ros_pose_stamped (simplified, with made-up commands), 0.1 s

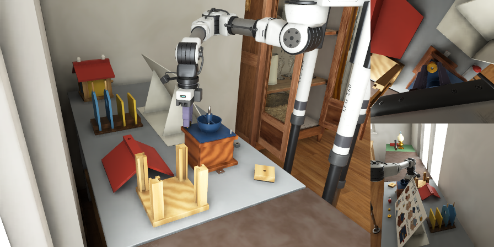R 613 64 891, 0 0 -100, -34 -94 0, 25. Base. Camera 691 932 1288, -7 -90 -42, -100 8 0
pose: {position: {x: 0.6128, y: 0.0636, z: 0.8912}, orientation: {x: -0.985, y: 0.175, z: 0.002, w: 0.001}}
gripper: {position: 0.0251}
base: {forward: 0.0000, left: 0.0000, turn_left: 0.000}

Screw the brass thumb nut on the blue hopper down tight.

pose: {position: {x: 0.6132, y: 0.0635, z: 0.8912}, orientation: {x: -0.982, y: 0.188, z: 0.002, w: 0.000}}
gripper: {position: 0.0004}
base: {forward: 0.0001, left: 0.0000, turn_left: 0.000}
